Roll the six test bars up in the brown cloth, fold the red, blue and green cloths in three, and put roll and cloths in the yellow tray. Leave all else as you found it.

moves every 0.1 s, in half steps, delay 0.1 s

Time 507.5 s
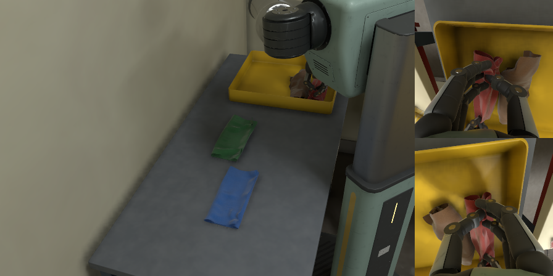C538 R609735659508600496592491462001t500493643i523498643m500512646r477503645e656617635 L592736618509600497408509537001t500512644i523502644m500493647r477502644e533629580

Rt500474502i500525502m500518500 Lt500522502i500476502m500476500r500476502
R498498498500500498500t500482501i500520501r500516500 Lt500516501i500479501m500484500r500480501
R498496498i500511500 L498498498498500500500t500508500r500487500
R496496497m500502500 L496496497m500498500r500492500
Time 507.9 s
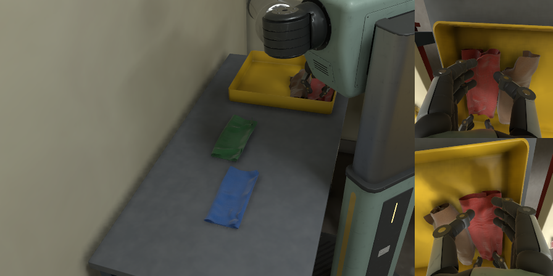C538 R609735659509600496592491462042t500470645i523526647m500530646r477528647e655617635 L592735618509600497408509537042t500531645i523475647m500470647r477475647e533629580

hold
L496496497
R498496498 Li500499500
hold
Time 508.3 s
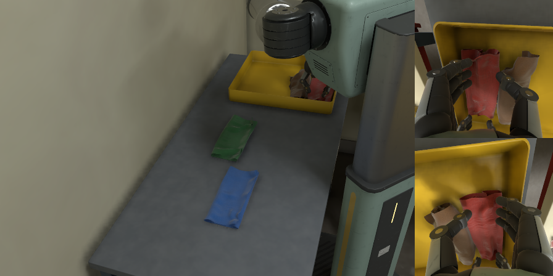C538 R608735659509600496592491462045t500468645i523530647m500531646r477530647e655617635 L591735618509600496408510537045t500532645i523470647m500469647r477470647e533629580

R496496499498500500500 L498498500500500498500
L496498499
R498496498500500498500
R498496498 L498496498
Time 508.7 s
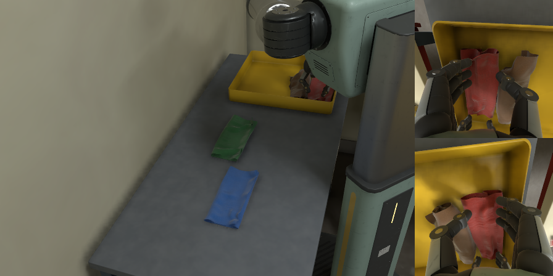C538 R608734660509599496592490462045t500468645i523531647m500531646r477530647e654617635 L591735619510599496408511537045t500532645i523470647m500469647r477470647e532629580

hold
R498498498 L498496498
hold
hold
